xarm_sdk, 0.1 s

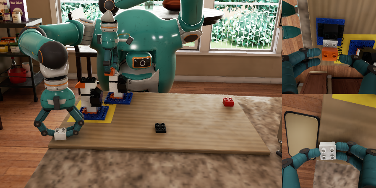R 639 -225 18, 0 -1 -100, -16 99 -1, 27, tips 0 -25 129, 12 20 130, -12 19 130. L 359 -103 118, 1 -2 -100, 99 -11 1, 36, tips 0 29 128, 12 -24 130, -12 -25 130. Base. Camera 1361 -25 438, -93 3 -38, 3 100 1
right.set_servo_cartesian([638.8, -224.6, 17.5, -179.6, 0.1, -170.9])
right.set_gripper_position(183)
right.move_thumb(0.0, -24.7, 128.5)
right.move_index(11.5, 19.7, 129.7)
right.move_middle(-11.5, 19.5, 130.2)
left.set_servo_cartesian([358.8, -102.7, 118.1, 179.6, 1.1, 83.6])
left.set_gripper_position(245)
left.move_thumb(0.0, 28.8, 128.1)
left.move_index(11.5, -24.3, 129.7)
left.move_middle(-11.5, -25.1, 130.1)
base.move(0.0, 0.0, 0.0)

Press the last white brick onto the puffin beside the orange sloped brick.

right.set_servo_cartesian([638.9, -224.6, 17.7, -179.6, 0.1, -170.9])
right.set_gripper_position(76)
right.move_thumb(0.0, -10.9, 122.2)
right.move_index(11.5, 8.8, 125.0)
right.move_middle(-11.5, 9.4, 125.2)
left.set_servo_cartesian([358.8, -102.8, 133.1, 179.6, 1.1, 83.6])
left.set_gripper_position(254)
left.move_thumb(0.0, 28.5, 129.1)
left.move_index(11.5, -26.6, 130.6)
left.move_middle(-11.5, -26.4, 130.0)
base.move(-0.1, -0.1, 0.0)
